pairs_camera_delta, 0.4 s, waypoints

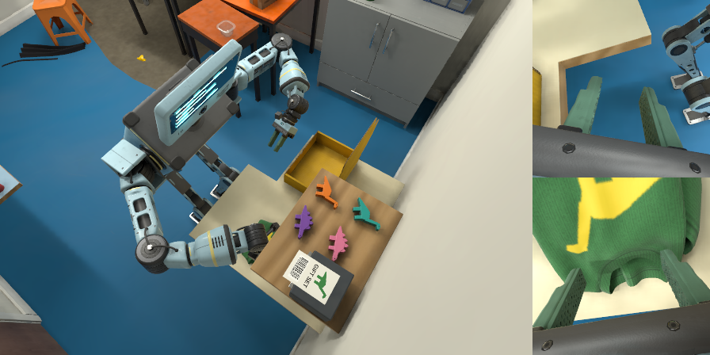R -22 284 1129, 4 46 89, 85 45 -28, 78. L 33 -137 1335, -49 83 27, -51 -52 69, 40. Base. Camera 1936, -3 -46 -89

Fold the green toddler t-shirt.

R: position x=-1 y=-27 z=-31 rotation rx=+0.2 ry=-0.2 rz=+0.2 | L: position x=+0 y=+0 z=+1
